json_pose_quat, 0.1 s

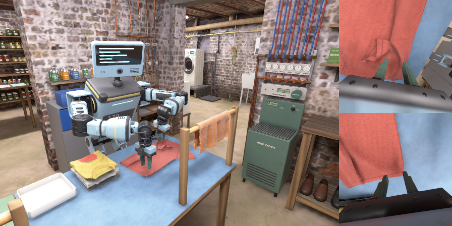R 599 -161 882, 0 0 -100, 100 8 0, 40. L 427 104 889, -21 0 -98, -97 -9 21, 38. Base. Camera 1307 -733 1478, -65 69 -32, 73 69 1
{"right": {"position": [0.599, -0.161, 0.882], "rotation": [0.002, -0.678, -0.735, 0.001], "gripper": 0.040}, "left": {"position": [0.427, 0.104, 0.889], "rotation": [0.069, 0.736, -0.670, -0.077], "gripper": 0.038}, "base": [0.000, 0.000, 0.000]}

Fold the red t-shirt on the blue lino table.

{"right": {"rotation": [0.002, -0.678, -0.735, 0.002]}, "left": {"position": [0.410, 0.099, 0.868], "rotation": [0.084, 0.733, -0.669, -0.090]}}
